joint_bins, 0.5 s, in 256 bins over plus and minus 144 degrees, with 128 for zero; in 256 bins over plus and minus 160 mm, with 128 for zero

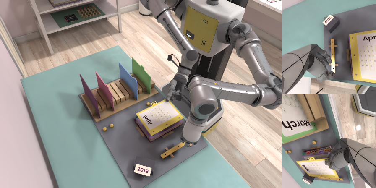R joints 122 10 -102 94 -113 56 97, 566 212 70, 90 41 -16, -11 -15 -98, 0, tips 18 45 133, 18 57 135, 7 49 67, -11 47 60. L joints 65 69 -46 92 86 -104 61, 634 402 94, -51 -23 -83, -75 -36 56, 32, tips 15 -27 134, 25 -75 135, 7 -75 135, -11 -44 71. Torso joints 520. Base. Camera 1092 633 853, -43 -51 -75, -77 64 1

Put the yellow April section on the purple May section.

128 127 128 127 129 128 126 0 128 128 129 128 128 128 128 128 128 128 128 128 128 128 128 128 128 128 128 80 128 128 128 128 128 128 128 128 128 128 128 128 128 128 128 128
